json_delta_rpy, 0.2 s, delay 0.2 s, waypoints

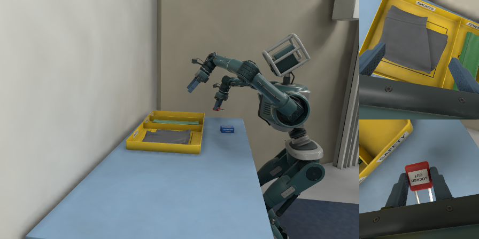R 392 -366 107, 28 -15 -95, -49 -87 -1, 37. L 563 62 303, 62 8 -78, 13 -99 -1, 109. Base. Camera 461 1649 555, 9 -96 -26, -99 -10 2

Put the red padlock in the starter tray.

{"right": {"position": {"x": 60.7, "y": -3.7, "z": 0.0}, "rotation": {"roll": 0.3, "pitch": -0.1, "yaw": 7.9}, "grip": 0.29}, "left": {"position": {"x": 0.1, "y": -0.5, "z": -0.1}, "rotation": {"roll": 0.0, "pitch": 0.0, "yaw": 0.6}}}
